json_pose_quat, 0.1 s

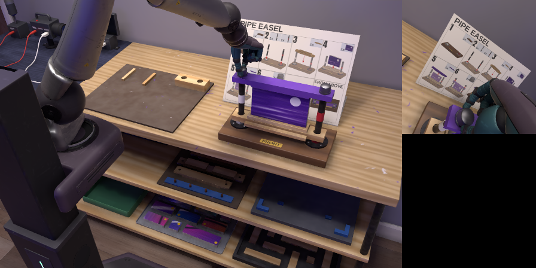R 506 -297 235, 0 0 -100, 98 -20 0, 12, tips 9 28 125, 21 64 125, 7 45 70, -10 42 61, -21 41 56. Base. Camera -499 -653 847, 69 35 -63, 42 -91 -4
{"arm": {"position": [0.506, -0.297, 0.235], "rotation": [0.001, -0.775, -0.632, -0.002], "gripper": 0.012, "thumb": [0.009, 0.028, 0.125], "index": [0.021, 0.064, 0.125], "middle": [0.007, 0.045, 0.070], "ring": [-0.010, 0.042, 0.061], "little": [-0.021, 0.041, 0.056]}, "base": [0.000, 0.000, 0.000]}

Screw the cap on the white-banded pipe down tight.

{"arm": {"position": [0.506, -0.296, 0.236], "gripper": 0.000, "thumb": [0.019, 0.043, 0.120], "index": [0.018, 0.051, 0.121], "middle": [0.007, 0.045, 0.069]}}
